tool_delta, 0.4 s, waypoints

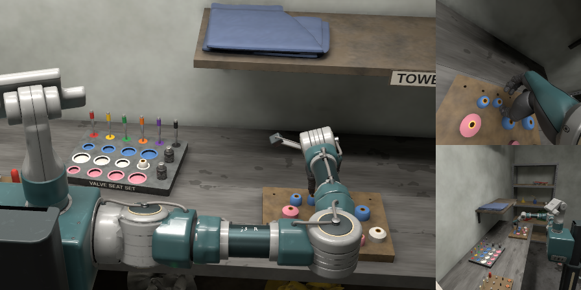R 263 971 1270, 1 100 3, 36 -3 93, 33, tips 15 23 124, 24 70 125, 7 71 125, -10 41 66, -22 39 60. Base. Camera 1058, 1 56 83, 100 -2 0

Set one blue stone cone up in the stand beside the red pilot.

R500498541500500500500t499500500i500500500m500500500r500500499l501500499
